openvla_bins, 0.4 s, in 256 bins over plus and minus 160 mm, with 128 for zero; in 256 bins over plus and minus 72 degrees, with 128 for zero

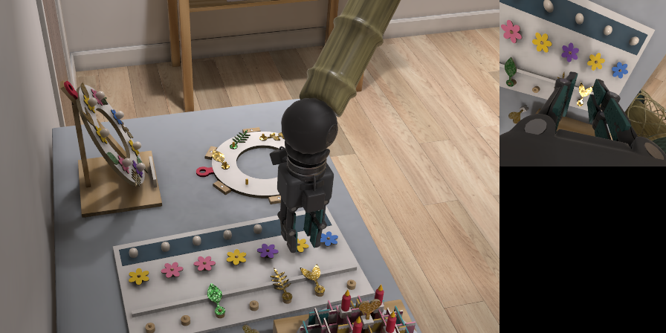R 90 117 1252, -1 78 63, 95 -19 25, 30. Camera 961, 1 -79 -62

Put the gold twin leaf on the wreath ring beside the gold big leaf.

153 174 98 128 131 130 69
